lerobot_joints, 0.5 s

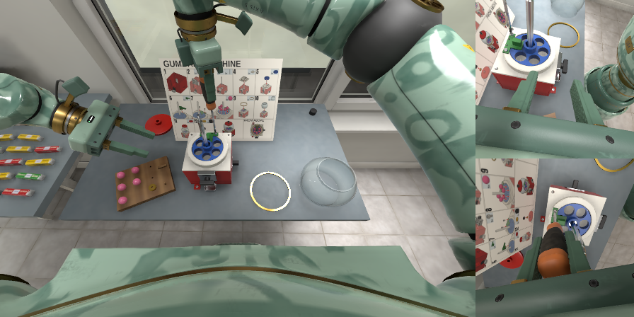R joints 106 -3 -80 69 136 -125 5, 500 69 302, 0 1 -100, -92 -38 -1, 29. L joints 104 82 -106 120 153 -63 123, 389 226 236, -2 -80 -60, -100 2 0, 46. Torso joints 279. Base. Head 0 60. Camera 157 0 557, 50 0 -86, -1 -100 0
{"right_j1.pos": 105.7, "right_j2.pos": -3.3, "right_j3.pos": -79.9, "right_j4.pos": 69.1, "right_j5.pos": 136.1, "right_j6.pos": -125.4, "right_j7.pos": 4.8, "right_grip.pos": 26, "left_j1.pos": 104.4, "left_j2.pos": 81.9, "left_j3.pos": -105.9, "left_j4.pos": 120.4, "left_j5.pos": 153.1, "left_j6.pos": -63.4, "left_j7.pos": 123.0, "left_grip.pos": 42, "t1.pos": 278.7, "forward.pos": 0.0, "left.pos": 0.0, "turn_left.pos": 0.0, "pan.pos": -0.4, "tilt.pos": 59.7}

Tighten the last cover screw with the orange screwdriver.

{"right_j1.pos": 97.3, "right_j2.pos": -6.0, "right_j3.pos": -66.9, "right_j4.pos": 69.0, "right_j5.pos": 134.0, "right_j6.pos": -142.0, "right_j7.pos": -49.2, "right_grip.pos": 17, "left_j1.pos": 104.5, "left_j2.pos": 82.0, "left_j3.pos": -105.9, "left_j4.pos": 120.5, "left_j5.pos": 153.1, "left_j6.pos": -63.4, "left_j7.pos": 123.1, "left_grip.pos": 42, "t1.pos": 278.3, "forward.pos": 0.2, "left.pos": -0.2, "turn_left.pos": 0.0, "pan.pos": -0.4, "tilt.pos": 59.7}
